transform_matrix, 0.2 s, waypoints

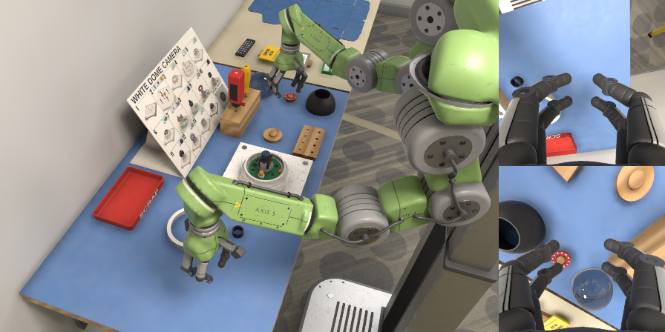R 467 -441 102, -1 2 -100, 73 68 1, 58, tips 18 -37 147, 18 38 146, -18 37 147, -18 -37 146. L 435 325 169, 0 0 -100, 26 97 0, 27, tips 19 22 147, 18 -22 146, -18 -21 146, -18 22 147. Base. Camera 195 798 1042, 21 -66 -72, -95 -32 2
right matrix: -0.684 0.729 -0.007 0.467 0.729 0.684 0.018 -0.441 0.018 0.007 -1.000 0.102; gripper: 0.058; thumb: 0.018 -0.037 0.147; index: 0.018 0.038 0.146; middle: -0.018 0.037 0.147; ring: -0.018 -0.037 0.146
left matrix: -0.966 0.260 0.002 0.435 0.260 0.966 -0.003 0.325 -0.003 -0.003 -1.000 0.169; gripper: 0.027; thumb: 0.019 0.022 0.147; index: 0.018 -0.022 0.146; middle: -0.018 -0.021 0.146; ring: -0.018 0.022 0.147
base: 0.000 0.000 0.000

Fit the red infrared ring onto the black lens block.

right matrix: -0.777 0.630 -0.004 0.473 0.630 0.777 0.006 -0.485 0.006 0.002 -1.000 0.089; thumb: 0.019 -0.037 0.147; index: 0.018 0.038 0.147; ring: -0.018 -0.036 0.147
left matrix: -0.966 0.260 0.000 0.435 0.260 0.966 -0.002 0.325 -0.001 -0.002 -1.000 0.169; thumb: 0.019 0.023 0.146; ring: -0.018 0.021 0.147
